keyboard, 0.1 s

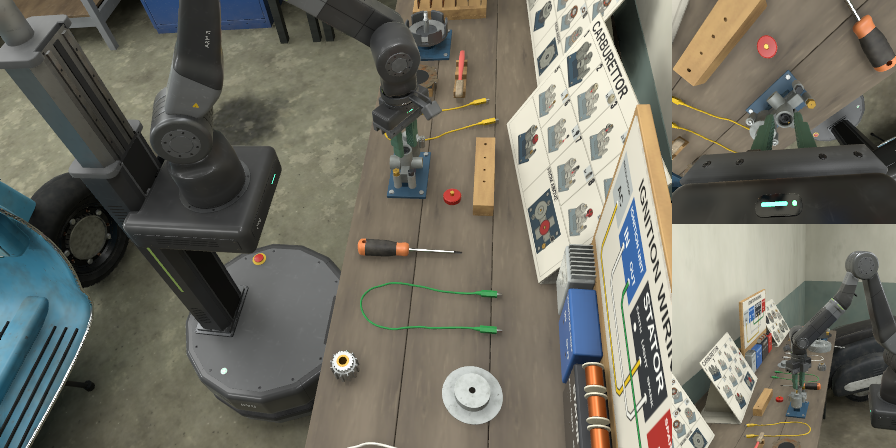R -2 800 803, 0 100 0, -74 0 -68, 28. Base. Camera 1732, -14 78 61, 98 18 0

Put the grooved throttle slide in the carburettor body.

> x1
